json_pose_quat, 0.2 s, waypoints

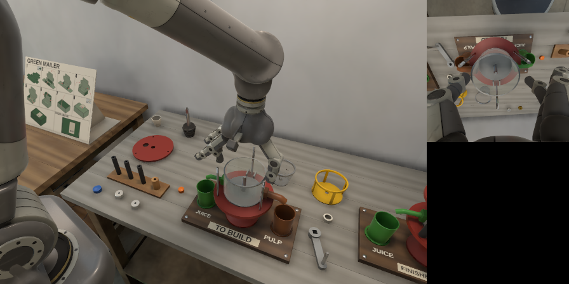R 505 -156 211, 1 4 -100, -16 99 4, 118, tips 0 -72 176, 30 116 164, 0 70 178, -30 124 157. Base. Camera 98 -404 658, 60 51 -61, 63 -77 -3
{"arm": {"position": [0.505, -0.156, 0.211], "rotation": [0.008, -0.083, 0.996, 0.019], "gripper": 0.118, "thumb": [0.000, -0.072, 0.176], "index": [0.030, 0.116, 0.164], "middle": [0.000, 0.070, 0.178], "ring": [-0.030, 0.124, 0.157]}, "base": [0.000, 0.000, 0.000]}

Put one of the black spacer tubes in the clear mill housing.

{"arm": {"position": [0.502, -0.145, 0.246], "rotation": [0.008, -0.069, 0.997, 0.019], "gripper": 0.100, "thumb": [0.000, -0.060, 0.176], "index": [0.030, 0.125, 0.157], "middle": [0.000, 0.058, 0.178], "ring": [-0.030, 0.125, 0.157]}}
